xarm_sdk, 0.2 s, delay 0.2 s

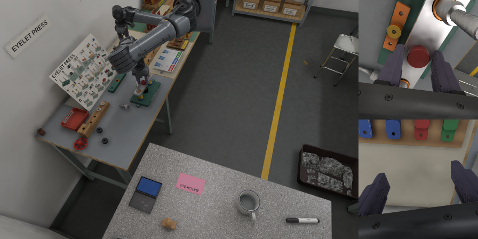R 516 -138 935, 0 0 -100, 0 100 0, 94. L 312 230 910, 0 0 -100, -100 -2 0, 42. Base. Camera -63 1172 1919, 9 -55 -83, -99 -12 -4
right.set_servo_cartesian([516.5, -137.9, 935.4, -180.0, 0.0, -180.0])
right.set_gripper_position(850)
left.set_servo_cartesian([311.9, 229.9, 910.0, -180.0, 0.1, -88.9])
left.set_gripper_position(381)
base.move(0.0, 0.0, 0.0)

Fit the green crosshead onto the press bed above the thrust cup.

right.set_servo_cartesian([516.5, -138.1, 935.7, -180.0, 0.0, -180.0])
left.set_servo_cartesian([314.3, 229.5, 934.5, -179.9, 0.1, -88.9])
